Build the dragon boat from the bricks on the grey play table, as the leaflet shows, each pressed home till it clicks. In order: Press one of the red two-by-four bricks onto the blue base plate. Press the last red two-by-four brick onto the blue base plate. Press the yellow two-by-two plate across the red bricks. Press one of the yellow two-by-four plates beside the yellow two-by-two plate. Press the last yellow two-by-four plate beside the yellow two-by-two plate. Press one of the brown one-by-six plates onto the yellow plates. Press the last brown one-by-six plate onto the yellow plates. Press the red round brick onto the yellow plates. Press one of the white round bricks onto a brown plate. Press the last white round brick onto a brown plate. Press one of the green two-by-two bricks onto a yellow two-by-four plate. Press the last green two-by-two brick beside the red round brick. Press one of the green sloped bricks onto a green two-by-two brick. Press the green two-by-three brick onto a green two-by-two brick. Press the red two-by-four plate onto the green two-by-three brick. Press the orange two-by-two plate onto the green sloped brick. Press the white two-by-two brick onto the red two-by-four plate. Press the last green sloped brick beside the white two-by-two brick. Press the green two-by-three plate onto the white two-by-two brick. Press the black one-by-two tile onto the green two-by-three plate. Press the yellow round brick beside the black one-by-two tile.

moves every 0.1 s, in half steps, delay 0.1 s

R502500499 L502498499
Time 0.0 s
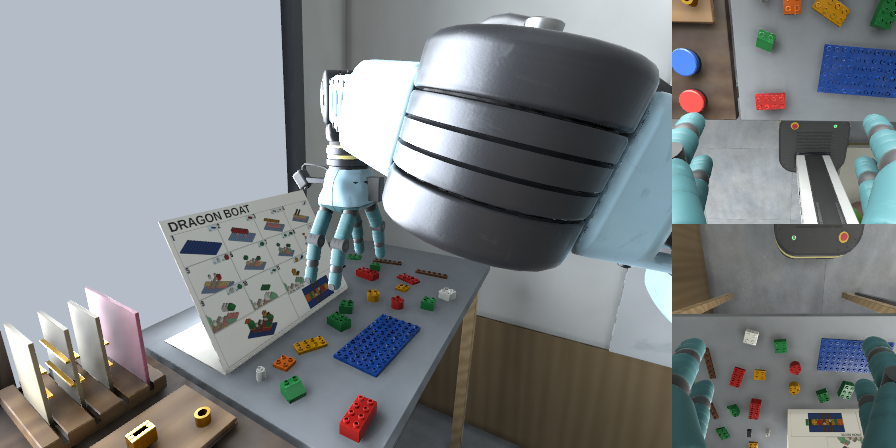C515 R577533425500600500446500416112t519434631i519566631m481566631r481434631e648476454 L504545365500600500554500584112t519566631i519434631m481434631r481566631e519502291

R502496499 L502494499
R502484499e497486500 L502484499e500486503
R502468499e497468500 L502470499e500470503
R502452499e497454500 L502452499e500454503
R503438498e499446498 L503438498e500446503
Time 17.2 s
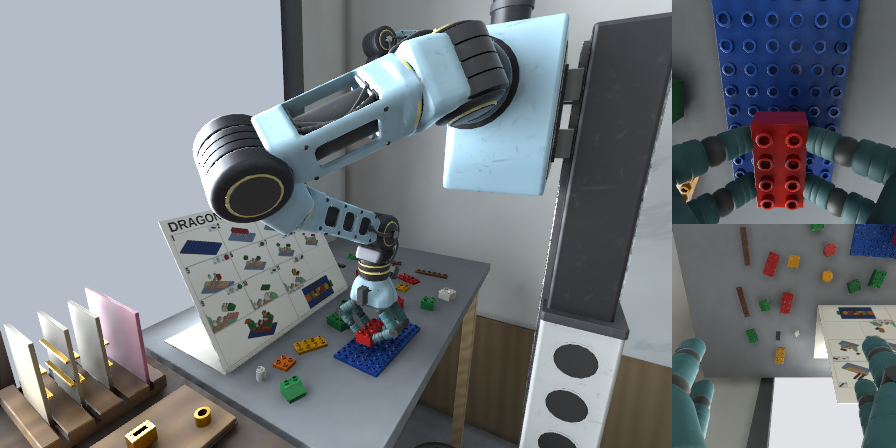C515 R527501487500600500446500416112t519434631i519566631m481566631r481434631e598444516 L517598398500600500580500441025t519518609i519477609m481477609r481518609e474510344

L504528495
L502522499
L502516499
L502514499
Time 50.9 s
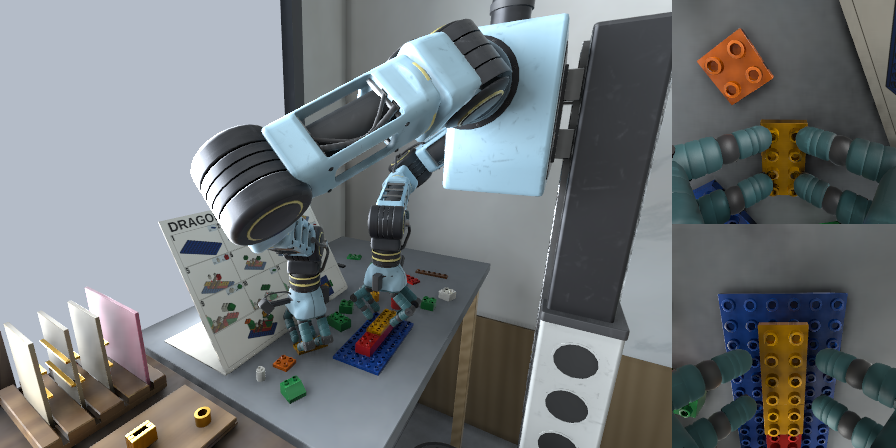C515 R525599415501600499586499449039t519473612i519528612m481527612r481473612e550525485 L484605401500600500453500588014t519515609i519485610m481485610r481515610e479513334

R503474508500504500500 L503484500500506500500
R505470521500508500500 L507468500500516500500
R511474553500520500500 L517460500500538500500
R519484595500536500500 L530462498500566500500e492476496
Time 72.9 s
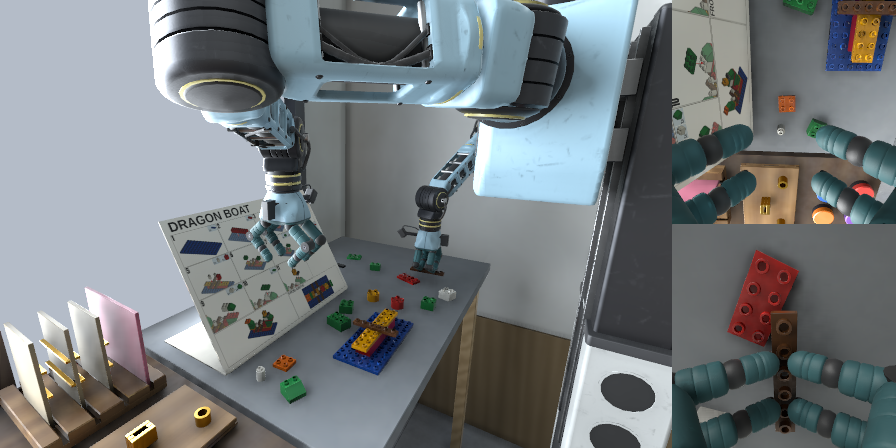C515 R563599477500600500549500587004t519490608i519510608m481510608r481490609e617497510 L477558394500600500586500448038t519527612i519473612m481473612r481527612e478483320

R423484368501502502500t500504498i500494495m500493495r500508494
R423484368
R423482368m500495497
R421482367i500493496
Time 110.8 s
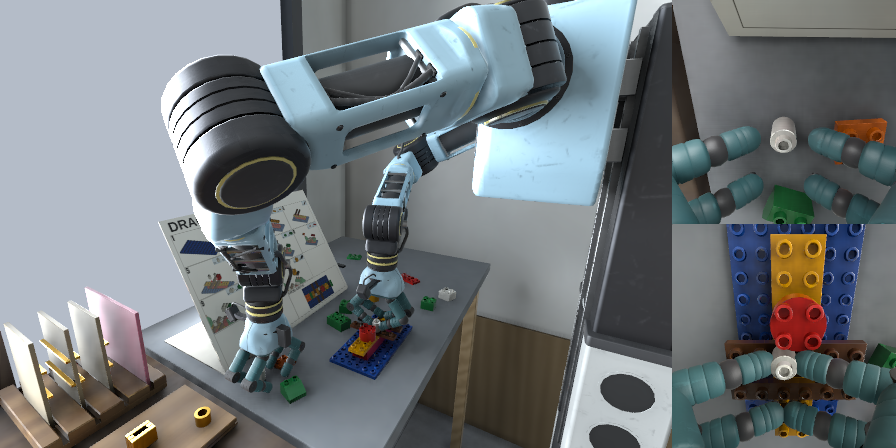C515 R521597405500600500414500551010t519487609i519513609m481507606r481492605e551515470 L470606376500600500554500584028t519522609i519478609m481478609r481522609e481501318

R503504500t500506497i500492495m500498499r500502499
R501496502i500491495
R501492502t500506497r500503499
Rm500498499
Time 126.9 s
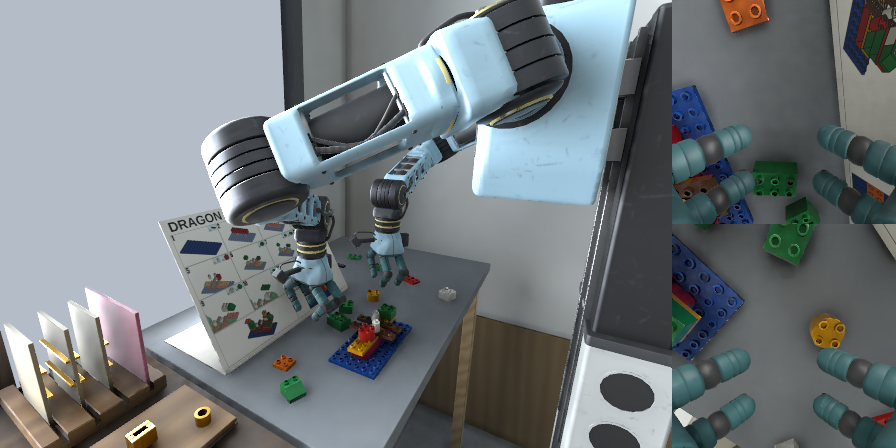C515 R529589445500600500485500599041t519471613i519528613m481528613r481472613e574508499 L488593412501600500435501576040t519528612i519472612m481472612r481528612e479510340

R502512612500618500500 L530502535501620502500
R502510612500618500500 L531502537500622500500
R502510612503618500500 L533502535500624500500
R502510612503618500500 L531502537500624500500
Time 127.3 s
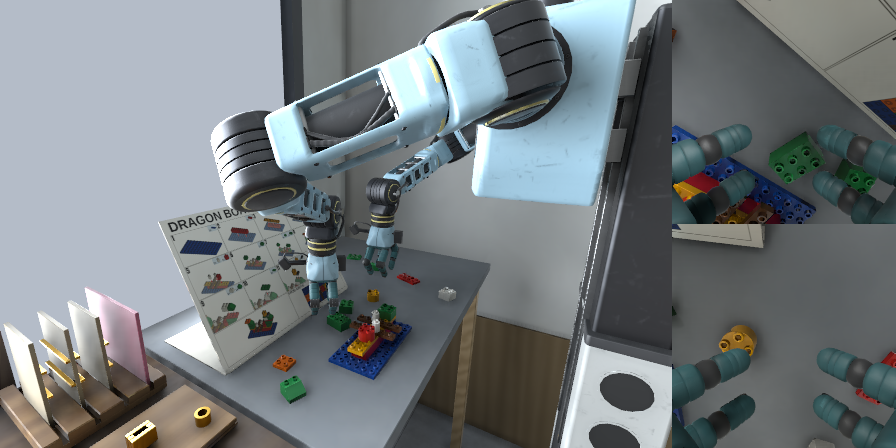C515 R529591464500600499552501585041t519471613i519528613m481528613r481472613e586508505 L493594418500600500500500600040t519528612i519472612m481472612r481528612e478509348

R503512611502618499500 L530502535500624500500
R503512611502618499500e536494509 L530502535500624500500
R502510609502616499500e529494506 L530502535500624500500
R501508608503612500500e521496505 L530502535502624499500
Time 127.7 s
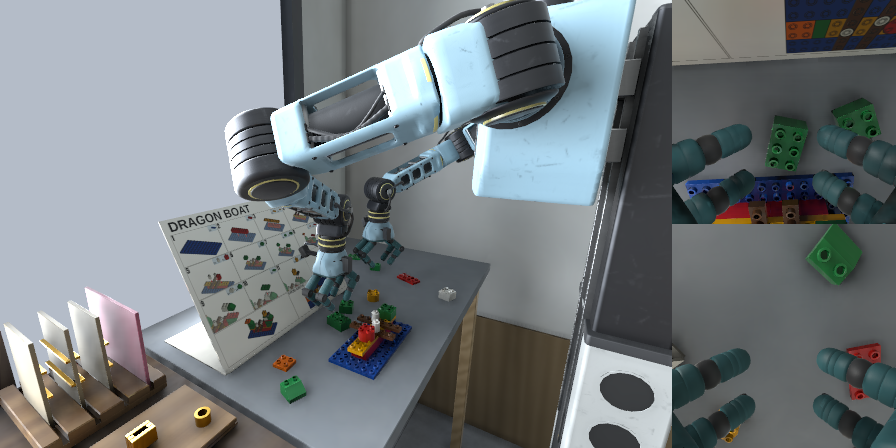C515 R529593483501600499595500532041t519471613i519528613m481528613r481472613e594508507 L498594424500600499566500575040t519528612i519472612m481472612r481528613e479507356

R502512592501596502500e514500502 L530502535502622499500
R502518568501572502500 L529502533502618499500
R502518540501546502500 L525506529500604500500
R501510519 L519512523501582502500
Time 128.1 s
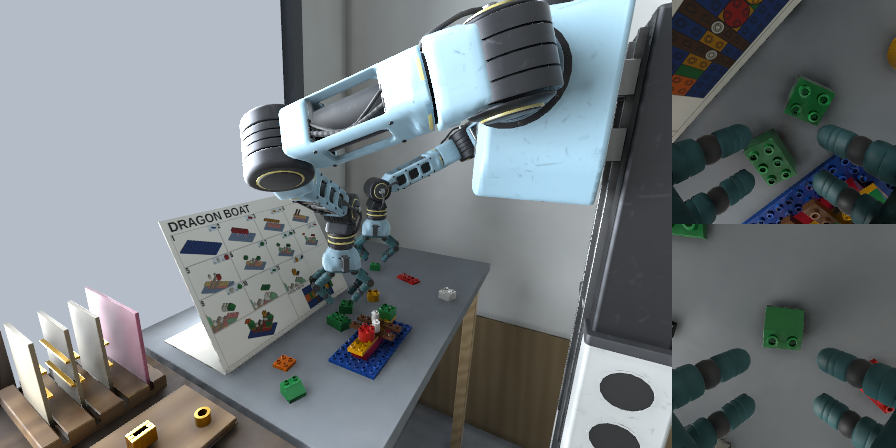C515 R529596498500600499598500479041t519471613i519528613m481528613r481472613e598507508 L503595431500600500599500514040t519528612i519472612m481472612r481528612e481506365

L513514515501554502500
hold
L503504500502510499500
hold
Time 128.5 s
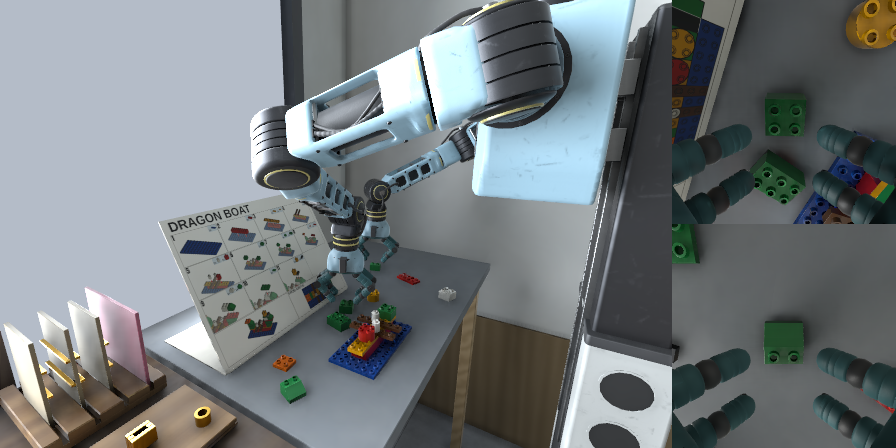C515 R529597500500600500596500473041t519471613i519528613m481528613r481472613e598508507 L505597433500600500599500483040t519528612i519472612m481472612r481528612e482506369

hold
L500498497500500500500
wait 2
R499498496
hold
R499498496
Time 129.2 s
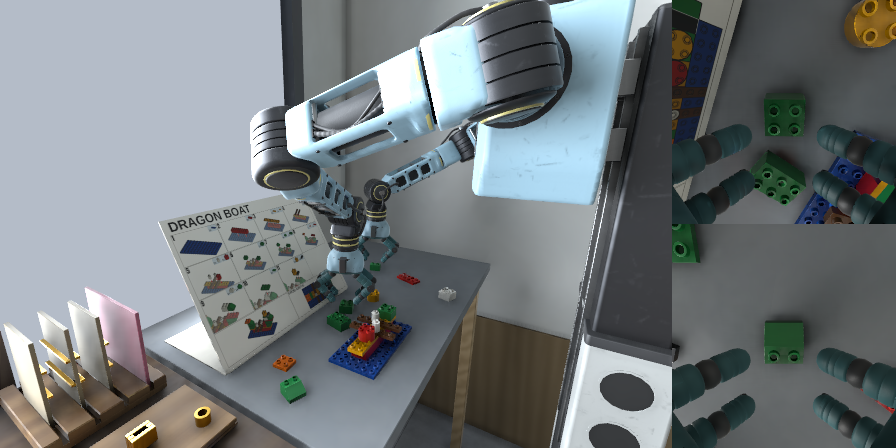C515 R529597500500600500596500473041t519471613i519528613m481528613r481472613e598508507 L505597433500600500598500482040t519528612i519472612m481472612r481528612e482506369

hold
hold
L502520499
L502540499
L502550499
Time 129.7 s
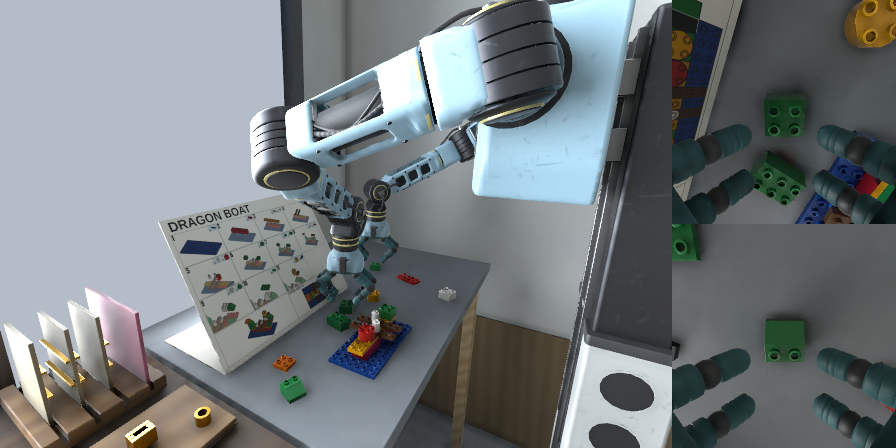C515 R529597499500600500596500473041t519471613i519528613m481528613r481472613e597508507 L505597433500600500598500482040t519528612i519472612m481472612r481528613e483506369

L500544497
L500528497
hold
hold
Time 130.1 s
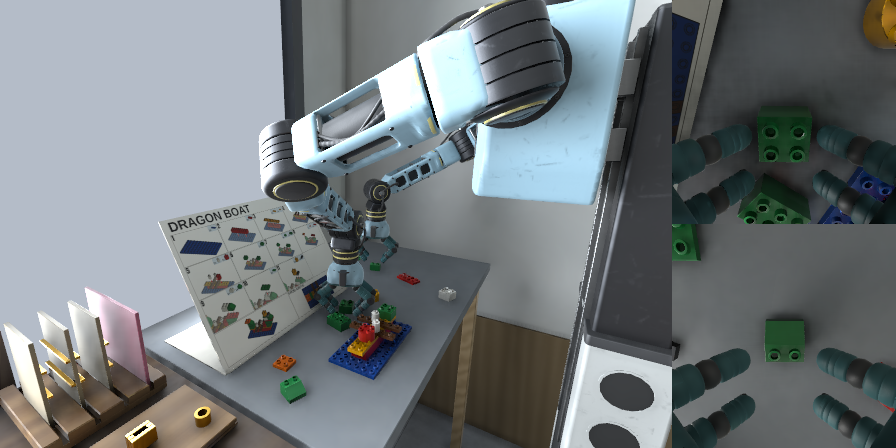C515 R529597499500600500596500473041t519471613i519528613m481528613r481472613e597508507 L505605434500600500598500482040t519528612i519472612m481472612r481528613e485511371

hold
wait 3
L499500496
hold
hold
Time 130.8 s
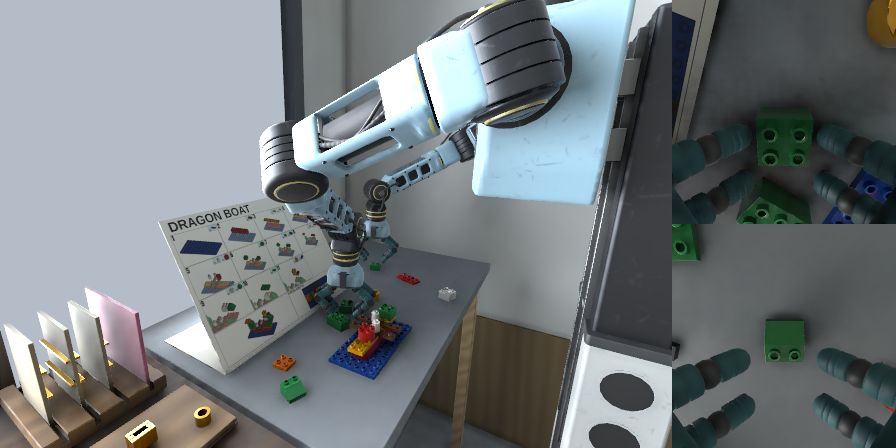C515 R529597499500600500596500473041t519471613i519528613m481528613r481472613e597508507 L505606433500600500598500482040t519528612i519472612m481472612r481528613e485511371

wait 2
Lt500491497i500509497m500509497r500491497
hold
Lt500492497i500509497
Lt500496498m500501498r500499498
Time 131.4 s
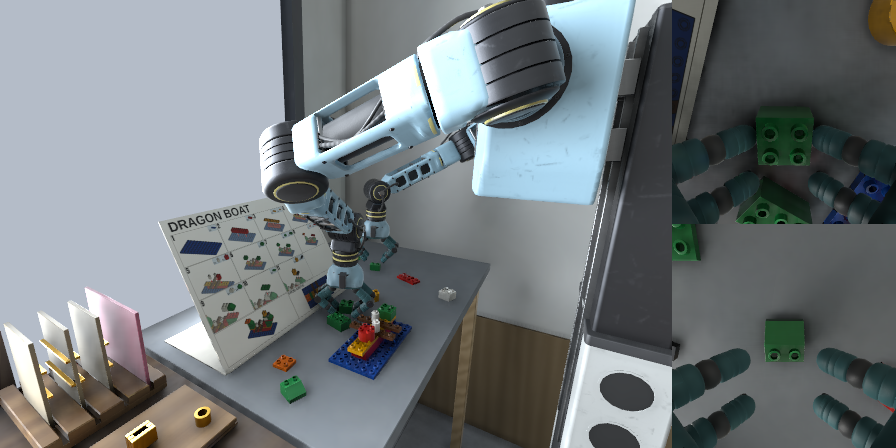C515 R529597499500600500596500473041t519471613i519528613m481528613r481472613e597508507 L504606433500600500598500482029t519522611i519477611m481477611r481523611e485511371

Lt500492496i500512494m500504496r500496496
Lt500487492i500518488m500510492r500490492
L500496497t500486491i500521485m500513490r500487490
L500492497i500520486m500509494r500491494
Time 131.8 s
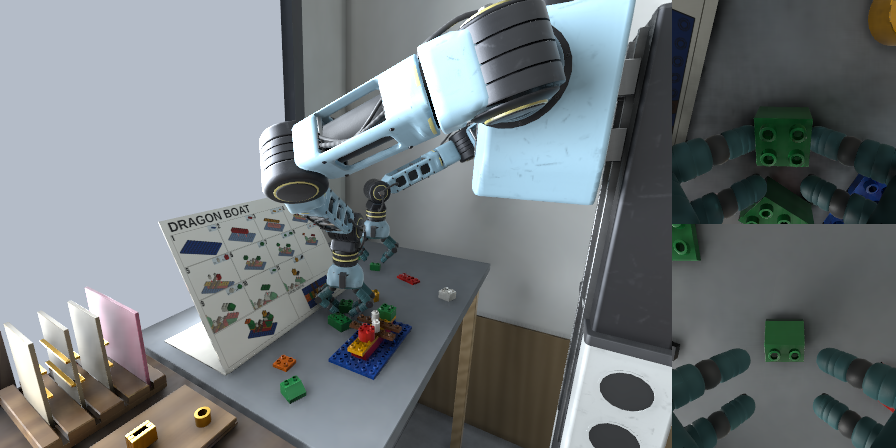C515 R529597499500600500596500473041t519471613i519528613m481528613r481472613e597508507 L504606433500600500598500482026t519520610i519478610m481483607r481517607e485511371

L500480497t500489493i500519487m500502499r500498499
L501464494t500490495i500517489m500497503r500503503
L502444476500506500500t500491496i500515491m500495504r500505504
L505430445500512500500t500492496i500514491m500495503r500505503
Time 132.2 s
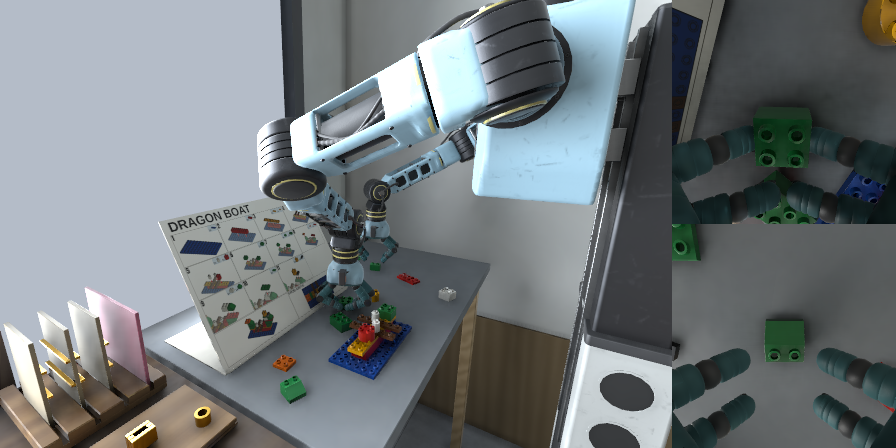C515 R529597499500600500596500473041t519471613i519528613m481528613r481472613e597508507 L505603433500600500598500482025t519520609i519478610m481490602r481510602e484509370

L505428408500520500500i500514492m500496502r500504502
L507442377500526500500t500492496i500513492
L508456357499532498500i500514492m500499500
L509464348497534500500i500514491m500501499r500499499
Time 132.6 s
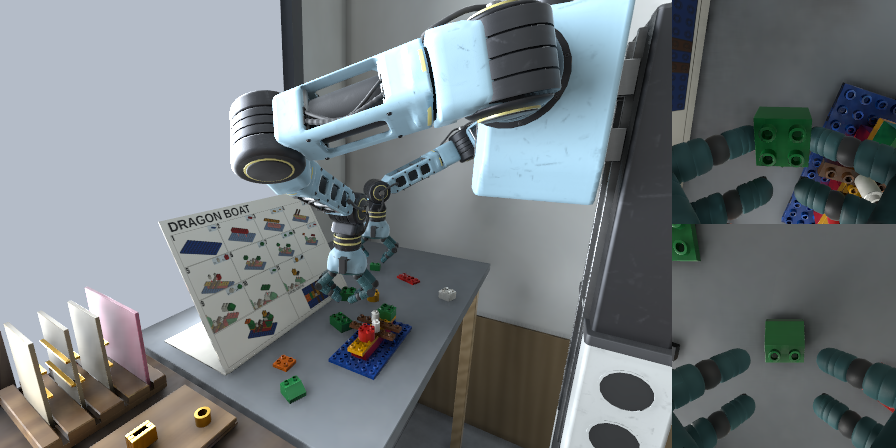C515 R529597499500600500596500473041t519471613i519528613m481528613r481472613e597508507 L505592421499600501596501473026t519520609i519478610m481485606r481515606e477501358

L509472348497534500500t500491495i500515490e489458375
L510480353497532500500e501462374
L510498380497526500500e512490390
L509522420496518498500e515514428
